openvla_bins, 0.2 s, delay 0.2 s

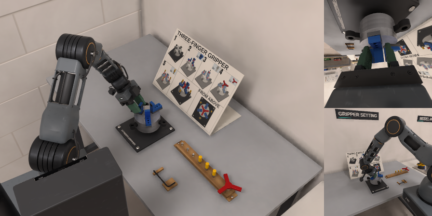R -97 -6 1461, 53 73 43, 39 -66 64, 36. Base. Camera 1162, -1 -70 -72

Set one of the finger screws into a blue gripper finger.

135 110 103 130 135 140 59 128 128 128
